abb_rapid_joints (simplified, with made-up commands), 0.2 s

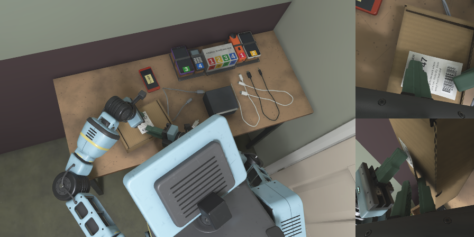R joints 67 18 -47 123 -157 56 122, 526 48 86, 64 72 -29, -35 -7 -94, 13. L joints 108 26 -61 87 83 -85 -22, 598 61 80, 10 -44 -89, -98 -22 -1, 0. Torso joints 305. Base. Camera 153 213 1302, 30 -22 -93, -32 -94 12
T_ROB_R: MoveAbsJ [67.2,18.2,-46.6,122.6,-156.7,55.7,121.5], v10, fine, tool0;
T_ROB_R: g_MoveTo 13.2;
T_ROB_L: MoveAbsJ [107.5,25.6,-61.0,86.7,83.2,-85.3,-21.8], v10, fine, tool0;
T_ROB_L: g_MoveTo 0.0;
Set_torso [305.5];
Set_base [0.0,0.0,0.0];

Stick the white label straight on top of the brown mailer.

T_ROB_R: MoveAbsJ [66.3,18.6,-45.9,124.9,-157.8,57.7,122.4], v60, fine, tool0;
T_ROB_L: MoveAbsJ [107.3,25.2,-61.4,85.9,83.0,-85.3,-22.1], v20, fine, tool0;
Set_base [0.1,0.0,0.0];
